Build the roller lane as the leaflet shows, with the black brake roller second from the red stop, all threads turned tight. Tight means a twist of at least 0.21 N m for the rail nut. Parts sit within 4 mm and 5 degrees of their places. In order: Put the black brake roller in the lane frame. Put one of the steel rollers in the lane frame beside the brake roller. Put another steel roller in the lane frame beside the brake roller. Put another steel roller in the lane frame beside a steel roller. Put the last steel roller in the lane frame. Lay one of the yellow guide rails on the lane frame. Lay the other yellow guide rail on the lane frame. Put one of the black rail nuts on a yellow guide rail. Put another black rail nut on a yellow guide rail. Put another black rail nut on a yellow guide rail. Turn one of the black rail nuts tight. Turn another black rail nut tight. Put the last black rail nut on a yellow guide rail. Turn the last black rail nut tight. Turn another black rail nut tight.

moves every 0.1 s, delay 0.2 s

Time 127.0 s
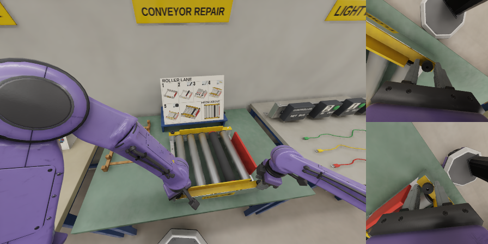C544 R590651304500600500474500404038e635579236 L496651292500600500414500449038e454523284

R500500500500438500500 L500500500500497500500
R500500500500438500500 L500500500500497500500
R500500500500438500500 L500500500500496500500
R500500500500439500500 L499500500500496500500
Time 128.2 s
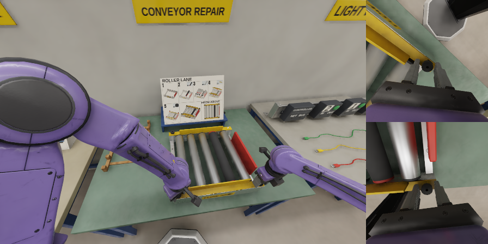C544 R590651304500600500596500527038e635579235 L496651292500600500420500439038e456522282

hold
R500500500500500500475 L500500500500500500475
hold
hold
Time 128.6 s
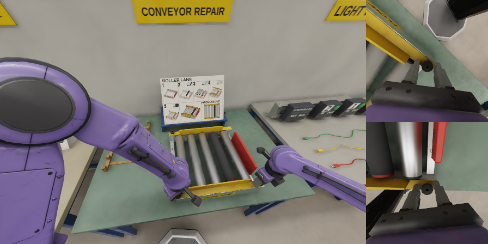C544 R590651304500600500594500534038e635579236 L496651292500600500421500439038e456522282

hold
R500500500500504500500 L500500500500504500500
R500500500500522500500 L500500500500522499500
R500500500500542500500 L500500500500542499500e481509516
R500500500500556500500 L500500500500556500500
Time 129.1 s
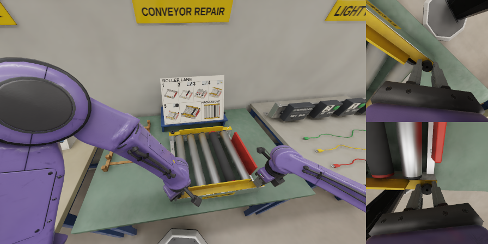C544 R590651304500600500594500533026e635579236 L495651292500600500420499440027e456522282

R500500500500561500500 L500500500500561500500e471517523
R500500500500563500500 L500500500500562499500
R499500500500563500500 L500500500500563499500e470522522
R499500500500563500500 L500500500500563500500
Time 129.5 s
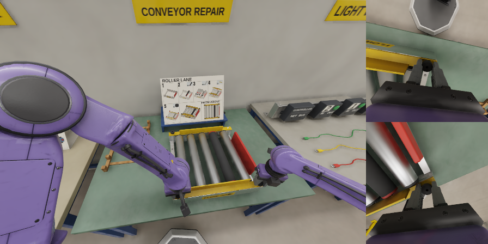C544 R590651304500600500597500475026e635579235 L495651292499600500400499496027e449526288

R499500500500563500500 L499500500500563500500e474523518
R499500500500563500500 L499500500500562500500
R499500500500563500500 L499500500500562500500e476524515
R499500501500563500500 L499500500500562500500
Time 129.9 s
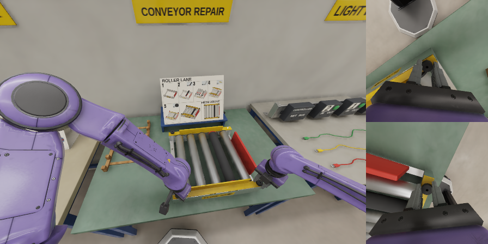C544 R590651304500600500542500409026e635579235 L495651292500600500433500574027e437536297

R499500501500563500500 L499500500500563500500
R499500501500563500500 L499500501500563500500e483521509
R499500501500563500500 L499500501500563500500
R499500502500563500500 L498500501500562500500e483523508
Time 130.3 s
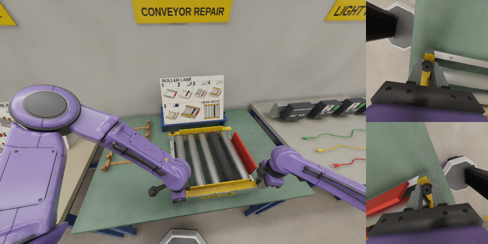C544 R590651304500600500475500403026e635579235 L496651292500600500495500600027e432542300

R499500502500563500500 L498500501500563500500
R500500502500563500500 L499500502500563500500
R500500502500563500500 L499500502500563500500e490518504
R500500502500563500500 L499500502500562500500
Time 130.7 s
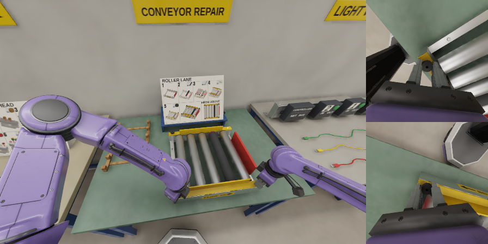C544 R590651304500600500414500449025e635579236 L496651292500600500567500575027e426550303

R500500502500563500500 L499500502500562500500e488521504
R500500502500563500500 L499500502500563500500
R500500502500563500500 L499500502500563500500
R500500502500563500500 L500500502500563500500e493517502
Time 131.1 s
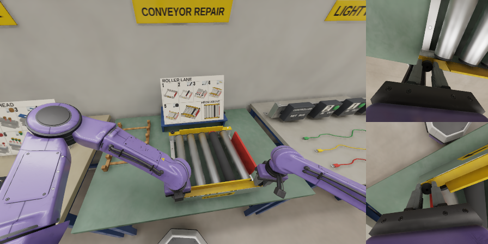C544 R590651304500600500403500524025e635579236 L496651292500600500600500506027e423556305

R500500502500563500500 L500500502500562499500
R500500502500563500500 L500500502500562499500e491518501
R500500502500559500500 L500500502500559499500
R500500501500541500500 L500500502500542499500
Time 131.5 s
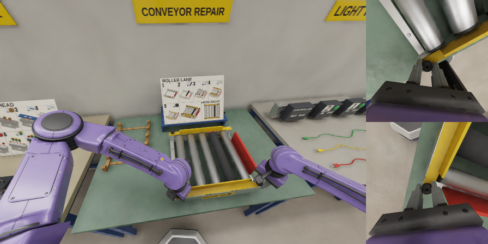C544 R590651304500600500457500590025e635579236 L495651292500600500569500427027e419564306

hold
R500500501500506500500
hold
hold
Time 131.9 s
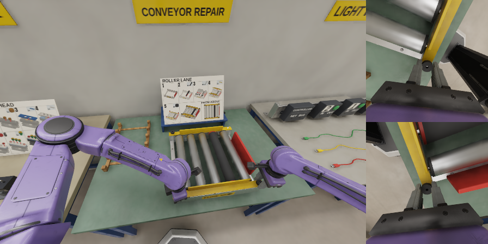C544 R590651304500600500500500600025e635579236 L495651292500600500529500404027e418566306

hold
hold
R500500502
hold
hold
L500500501500500500500
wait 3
R500500502500500500510 L500500501500499500510
R500500502500500500509 L500500501500499500507
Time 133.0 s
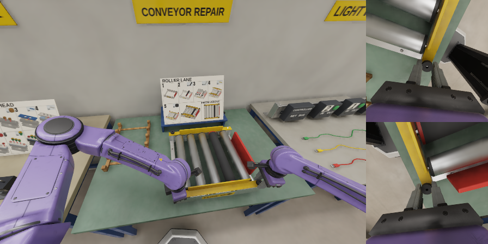C544 R590651304500600500501500600025e635579236 L495651292500600500528500404027e418566306

R500500501500499500500 L500500500500498500500
R500500500500482500500 L500500499500483500500
R500500499500461500500 L501500499500464500500e505491500
R500500500500444500500 L501500500500449500500
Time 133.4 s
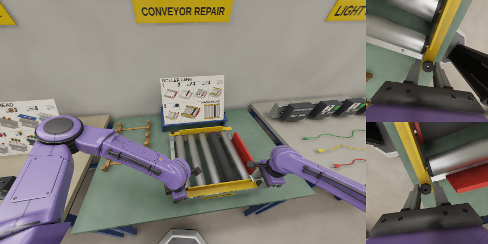C544 R590651304500600500500500600034e635579235 L495651292500600500530500405034e418566305

R500500500500437500500 L501500500500444500500e508485499
R500500500500436500500 L500500500500443500500
R499500500500436500500 L500500500500443500500e508485498
R500500500500436500500 L500499500500442500500
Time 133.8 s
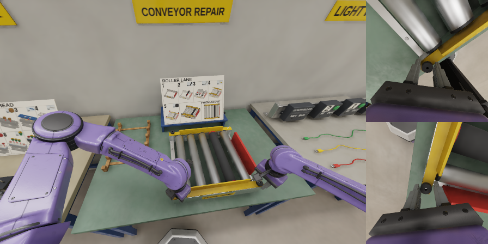C544 R590651304500600500430500572034e635579236 L496651292500600500584500446034e421560305

R500500500500435500500 L500499500500442500500e507486498
R500500500500435500500 L500500500500442500500
R500500500500436500500 L499500500499442500500
R500500500500436500500 L499500500499443500500e509484496
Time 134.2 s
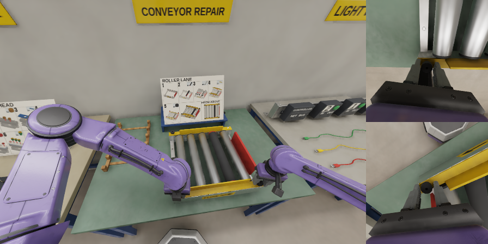C544 R590651304500600500400500510034e635579236 L496651292500600500600500506034e423556304

R500500499500436500500 L500499500500443500500
R500500499500436500500 L500500500500443500500e511484495
R500500500500436500500 L500500500500442501500
R500500500500435500500 L500500500499442500500e512484494
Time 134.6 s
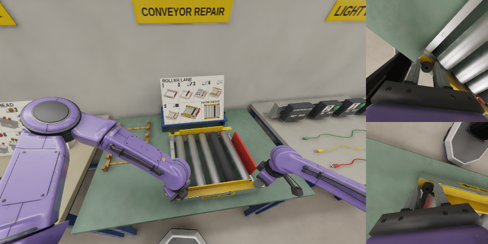C544 R590651304500600500423500436034e635578236 L496651292500600500572500570034e426550303

R500499500501435500500 L500499500500442500500
R500499500501436500500 L500500500500443500500e513483493
R499499500500436500500 L500500499500443500500
R500500500500436500500 L500500499499443500500e515482491
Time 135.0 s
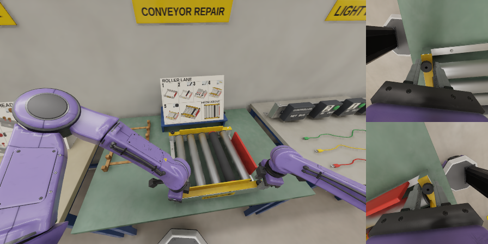C544 R590651304500600500493500400034e635579236 L496651292500600500508500600034e431543301

R500500500500436500500 L500499500500442500500
R500500500500436500500 L499500500500442500500e518481488
R500500500500435500500 L500500500500443500500
R500500500500435500500 L500500500499443500500
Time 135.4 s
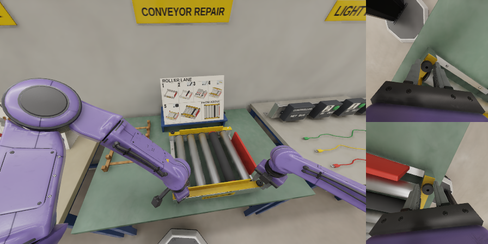C544 R590651304500600500566500425034e635579236 L496651292500600500440500580034e437536297

R500500500501436500500 L500499500499443500500e522482483
R500500500501436500500 L500500500500442500500e522483482
R500500500500436500500 L500500500500443500500
R500499500500443500500 L499500500500449500500
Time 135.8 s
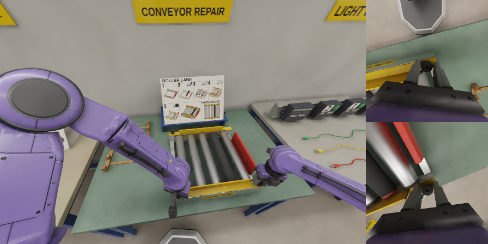C544 R590651304500600500600500496034e635578236 L496651292500600500402500521034e445529292

R499500500500453500500 L500499500500458500500
R499500500500467500500 L500500500500471500500
R500500500500479500500 L500500500500481500500
R500500500500489500500
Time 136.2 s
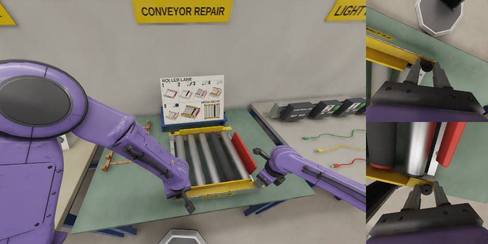C544 R590651304500600500581500559034e635579236 L496651292500600500408500462034e452524285

L500500500500496500500
hold
R500500500500500500479 L500500500500500500479
hold
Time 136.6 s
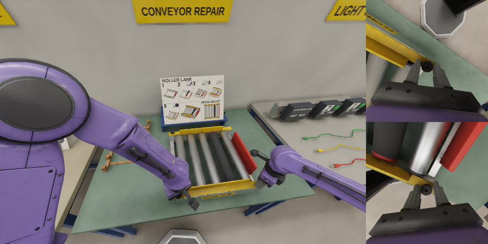C544 R590651304500600500572500570034e635579236 L496651292500600500413500451034e455523283

hold
hold
R501499501500502500500 L500500500500502500500e496501503
R501500501500519500500 L500500500500519500500e489505509
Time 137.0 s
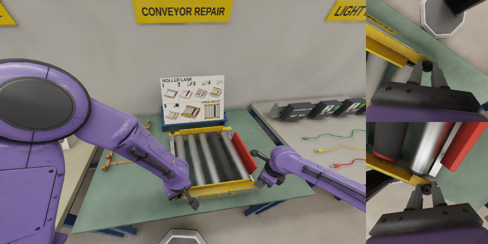C544 R590651304500600500572500570025e635579236 L496651292500600500413500451025e455523283

R501500501500541500500 L500500500500541500500
R501500501500559500500 L500500500500558500500e473515522
R501500501500566500500 L500500500500565500500
R500500500500568500500 L500500500500567500500
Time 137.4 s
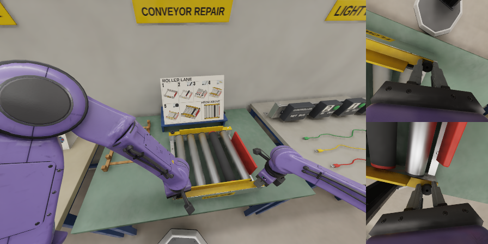C544 R590651304500600500589500546025e635579236 L496651292500600500402500479025e452524286

R500500500500568500500 L500500500500567500500e470523521
R500500500500568500500 L500500500500567500500
R499500500500567500500 L499500500500567500500
R499500500500567500500 L499500500500567500500e476524515
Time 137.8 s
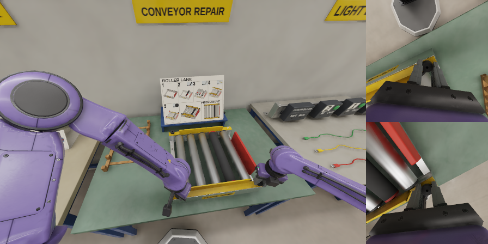C544 R590651304500600500593500464025e635579235 L495651292500600500419500558025e442531294

R499500501500568500500 L499500501500567500500
R498500501500568500500 L499500501500567500500e480524512
R498500501500568500500 L499500501500567500500
R498500501500567500500 L499500501500567500500e483523509
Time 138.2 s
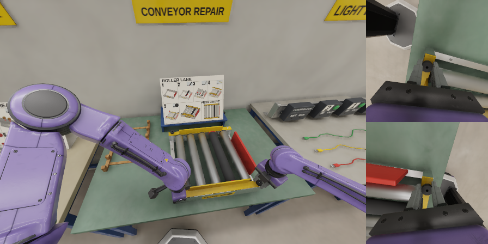C544 R590651304500600500536500407025e635579236 L495651292500600500489500599025e433540300

R498500502500567500500 L499500501500567500500
R498500502500567500500 L499500501500567500500e485523507
R498500503500568501500 L499500501500567500500
R498500503500568501500 L499500502500567500500e487521505
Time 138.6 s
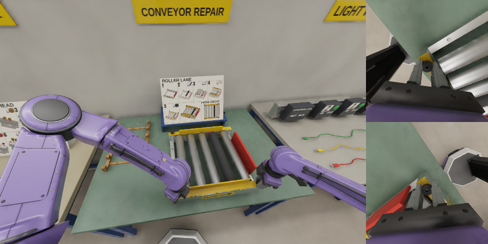C543 R590651304500600500455500411025e635579236 L495651292500600500566500575025e427548303

R498500503500568500500 L499500502500568500500
R499500504500567500500 L499500502500568500500e489520503
R499500504501567500500 L499500502500567500500
R499500504501567500500 L500500502500567500500e492518502
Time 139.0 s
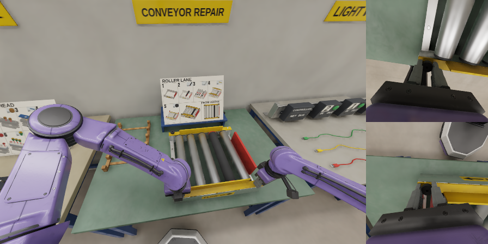C543 R590652304500600499403500474025e635579236 L495651292500600500600500501025e423556305

R500500504501568500500 L500500502500567500500
R500500504501568500500 L500500502500567500500e491519502
R501500504501568500500 L500500502500567500500
R501500504501567499500 L500500502500568500500e491519501
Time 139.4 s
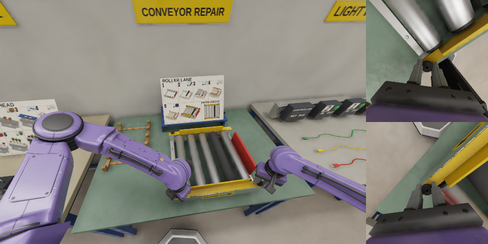C543 R590651304500600499416500554025e635579236 L496651292500600500568500427025e420562306

R501500504501566499500 L500500501500566500500
R501500503501549499500 L500500501500549500500
L500500501500526500500
R502500503500509499500
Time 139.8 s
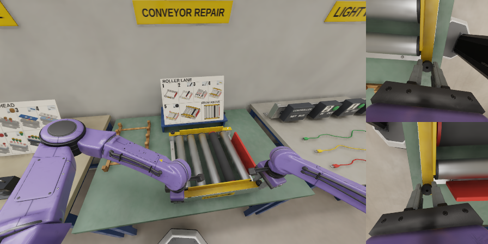C544 R590652304499600500488500599025e635579236 L496652292500600500487500401025e417570306

hold
hold
R500500501500500500500
hold
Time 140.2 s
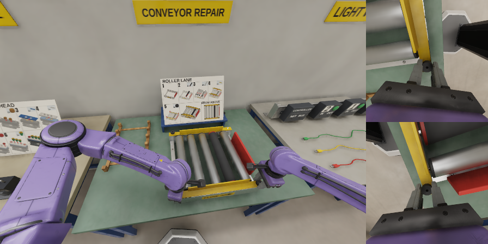C544 R590652304499600500497500600025e635579237 L496652292500600500479500402025e417571306

hold
hold
R500500501500499500510 L500500501500500500510
R500500501500499500509 L500500501500500500509
hold
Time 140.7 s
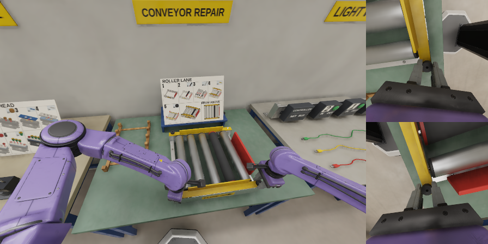C544 R590652304499600500497500600035e635579236 L496652292500600500479500402036e417570306

R501500500500486499500 L500500500500486500500
R501500500501464499500 L500500499500465500500e503492500
R501499501501446500500 L500500499500447500500
R501499501500438500500 L500500500500438500500e504486500
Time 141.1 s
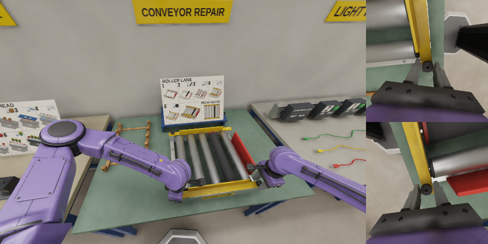C544 R590652304500600500487500599034e635578236 L496652292500600500488500401034e417570306

R501499501500436500500 L500499500500436500500
R500500500500436500500 L500500500500435500500e507485499
R499500499500436500500 L500500500500436500500
R500500499500436500500 L500500499500436500500e506484499
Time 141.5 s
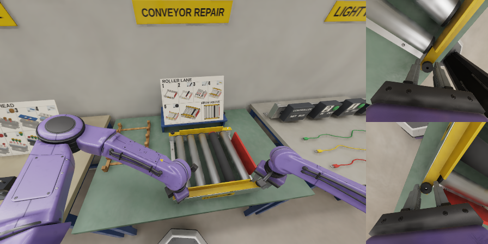C544 R590652304500600500423500563034e635579236 L496652292500600500559500419034e419565306

R500499500500436500500 L500499500500436500500
R500500500500436500500 L500500500500436500500e508483498
R500500500500435500500 L500500500500436500500
R500500500500435500500 L500500500500435500500e509484497
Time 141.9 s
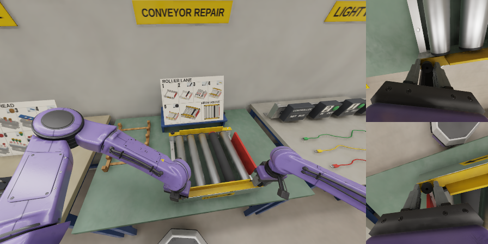C544 R590652304500600500401500489034e635579236 L496652292500600500599500486034e422559305

R500499500500435500500 L500499500500435500500
R500500500500436499500 L500499500500436500500
R500500500500436499500 L499500500500436500500e512481494
R500500500500436500500 L499500500499436500500
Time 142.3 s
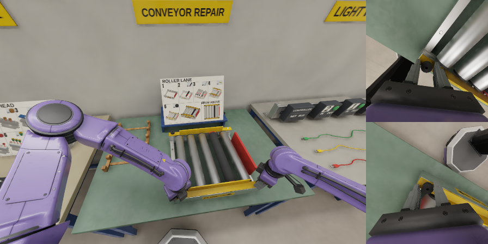C544 R590652304499600500439499421034e635579236 L496652292500600500579500562034e425553304

R500500500500436500500 L500500500499436500500e512483494
R500499500500436500500 L500499500500436500500
R500500500500436500500 L500500499500436500500e517480492
R500500500500435501500 L500500500500436500500
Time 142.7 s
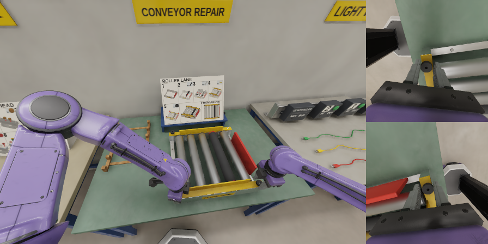C544 R590652304500600500514500401034e635578236 L496652292500600500511500599034e430545302

R500500500500435501500 L500500500499436500500e518480489
R500499500501436500500 L500500500500436500500
R500499500501436500500 L500499500500436500500e521479485
R500499500500436500500 L500499500500436500500
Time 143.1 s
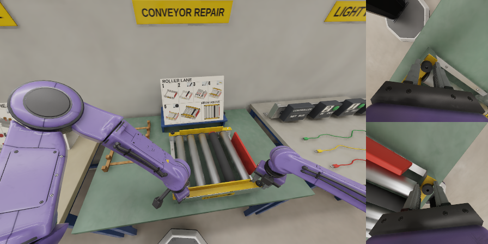C544 R590652304500600500586500450034e635578236 L496652292500600500429500570034e439536297

R499500499500436500500 L500500500500436500500e523481483
R499500500500436500500 L500500500500436500500
R500500500500441500500 L500500500500441500500
R500500500500450500500 L500499500500451500500
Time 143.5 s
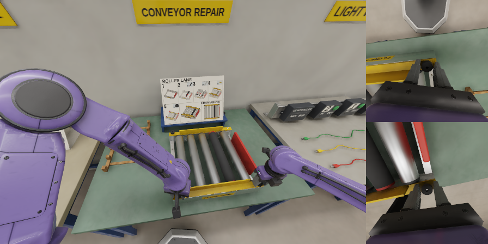C544 R590652304500600500599500517034e635578236 L496652292500600500400500508034e445530292

R500500500500464500500 L500500500500464500500e513492489
R500500500500477500500 L499500500500477500500
R499499500500487500500 L499500500500487499500
hold
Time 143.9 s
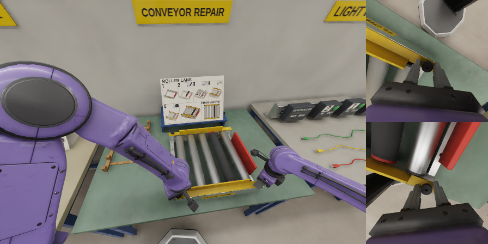C544 R590652304500600500573500568034e635578236 L496652292500600500412500452034e453525286

hold
R500500500500500500479 L500500500500500500479
hold
R501500501
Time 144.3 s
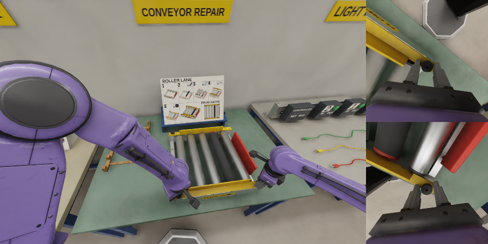C544 R590651304500600500568500574034e635578236 L495652292500600500416500445034e454524285

hold
hold
R501500501500515500500 L500500500500515500500
R501500501500537500500 L500500500500537500500
R501500501500556500500 L500500500500556500500e475516521
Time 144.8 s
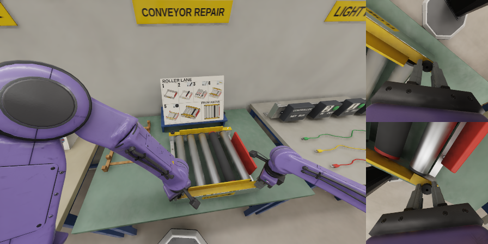C544 R590651304500600500568500573025e635578236 L496652292500600500416500446025e454524285

R501500501500565500500 L500500500500565500500
R501500501500568500500 L500500500500567500500e470523524
R500500501500568500500 L500500500500567500500
R500500500500568500500 L500500500500567500500e473525519
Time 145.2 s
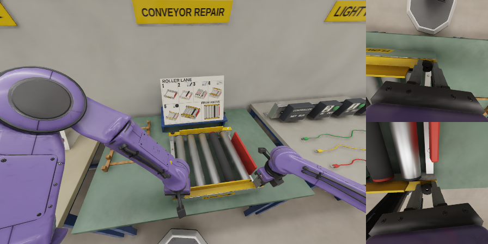C544 R590652304500600500599500516025e635579236 L496652292500600500401500510025e447528291

R500500500500568500500 L499500500500567500500
R499500500500569500500 L499500500500567500500e477525514
R499500501500568500500 L499500500500567500500
R499500501500568500500 L499500500500567500500e481524511
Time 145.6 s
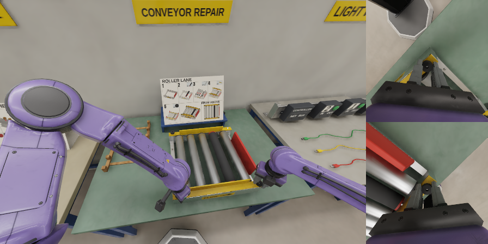C544 R590652304500600500578500437025e635579235 L496652292500600500441500581025e437537297

R499500501500568500500 L499500501500567500500
R499500501500568500500 L499500501500567500500e484523509
R498500502500568500500 L499500501500568500500
R498500502500567500500 L499500501500567500500e485521506
